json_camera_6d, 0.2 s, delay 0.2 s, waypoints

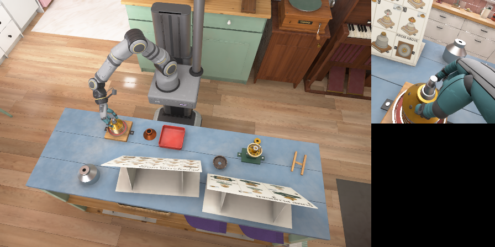R -385 -10 1280, 46 56 68, -30 83 -48, 28, tips 13 12 105, 12 67 106, 5 37 59. Base. Camera 1203, -1 -51 -86
{"arm": {"position": [-0.385, -0.010, 1.280], "rotation": [0.833, -0.016, -0.552, -0.299, 0.827, -0.476], "gripper": 0.028, "thumb": [0.013, 0.012, 0.105], "index": [0.012, 0.067, 0.106], "middle": [0.005, 0.037, 0.059]}, "base": [0.000, 0.000, 0.000]}

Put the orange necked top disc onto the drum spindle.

{"arm": {"position": [-0.387, -0.015, 1.272], "rotation": [0.833, -0.016, -0.552, -0.299, 0.827, -0.476], "gripper": 0.029, "thumb": [0.013, 0.011, 0.105], "index": [0.012, 0.068, 0.106], "middle": [0.005, 0.037, 0.062]}, "base": [0.000, 0.000, 0.000]}
